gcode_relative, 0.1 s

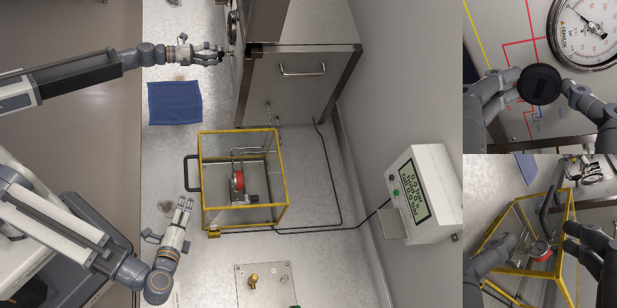R 350 -501 1050, 83 45 -33, 37 0 93, 50, tips 0 -34 146, 12 33 147, -12 33 147. L 847 -207 1056, 71 -71 0, -16 -16 97, 39, tips 0 29 145, 12 -26 146, -12 -27 146. Camera 76 -787 2111, 41 24 -88, 63 -77 8

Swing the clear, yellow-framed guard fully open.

T1 G91 G1 X13.0 Y7.8 Z-1.4 A0.0 B0.0 C0.0 S43.4
T1 M100 (thumb) 0.0 4.9 -0.1
T1 M100 (index) 0.0 -4.8 -0.3
T1 M100 (middle) 0.0 -4.8 -0.3
T2 G91 G1 X-0.5 Y1.3 Z0.0 A0.0 B0.0 C0.0 S24.2
T2 M100 (thumb) 0.0 9.6 9.3
T2 M100 (index) 0.0 -9.2 7.0
T2 M100 (middle) 0.0 -10.1 7.0
